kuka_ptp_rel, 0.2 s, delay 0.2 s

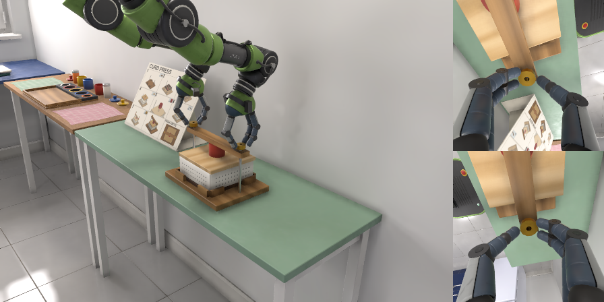R joints -9 44 31 8 -111 13, 629 -125 189, 6 0 -100, 100 -7 6, 27, tips 0 -23 145, 12 21 146, -12 21 147. L joints -12 44 31 -8 -111 -13, 628 122 189, 5 -2 -100, -91 41 -5, 27, tips 0 22 145, 12 -21 146, -12 -22 146. Torso joints 824. Base. Camera -99 -971 631, 57 72 -39, 79 -62 1

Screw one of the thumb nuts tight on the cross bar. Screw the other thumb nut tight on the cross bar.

R: PTP_REL {A1 -2.09, A2 -3.14, A3 5.98, A4 -12.78, A5 1.54, A6 -21.54}
R: GRIP(37.2)
L: PTP_REL {A1 2.08, A2 -2.92, A3 5.46, A4 12.88, A5 1.85, A6 21.58}
L: GRIP(37.1)
